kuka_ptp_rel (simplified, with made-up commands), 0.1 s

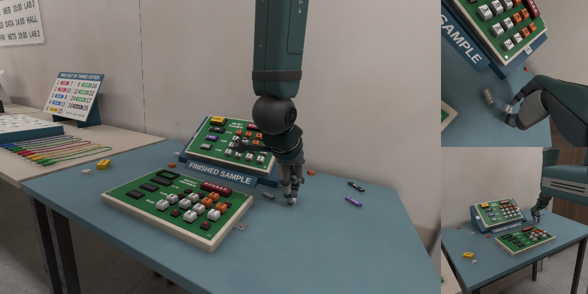R joints 18 75 100 -34 -21, 558 -159 19, 0 -22 -97, 100 -3 1, 12, tips 15 28 124, 15 65 125, 7 44 74. Torso joints 842. Base. Camera 63 -249 272, 82 50 -29, 53 -85 5

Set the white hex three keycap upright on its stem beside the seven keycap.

PTP_REL {A1 0.03, A2 0.00, A3 -0.01, A4 0.01, A5 -0.21}
GRIP(4.6)
